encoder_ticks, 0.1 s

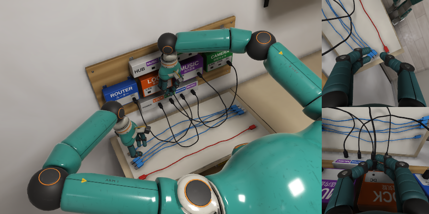R joints 128 26 -88 61 108 -87 -36, 557 51 240, 10 -1 -99, -12 99 -2, 5, tips 0 -14 144, 12 8 146, -12 9 146. L joints 118 93 -100 121 113 -67 13, 409 260 164, 0 -23 -97, -84 53 -13, 20, tips 0 19 146, 12 -18 147, -12 -18 146. Torso joints 440. Base. Camera -198 363 980, 66 -23 -71, -42 -90 -11
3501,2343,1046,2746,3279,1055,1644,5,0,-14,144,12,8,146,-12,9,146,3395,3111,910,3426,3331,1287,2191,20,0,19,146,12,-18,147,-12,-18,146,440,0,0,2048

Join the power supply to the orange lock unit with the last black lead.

3499,2340,1046,2736,3278,1054,1637,0,0,10,131,12,-11,137,-12,-10,137,3395,3111,910,3426,3331,1286,2191,20,0,20,146,12,-19,147,-12,-19,147,440,0,0,2048
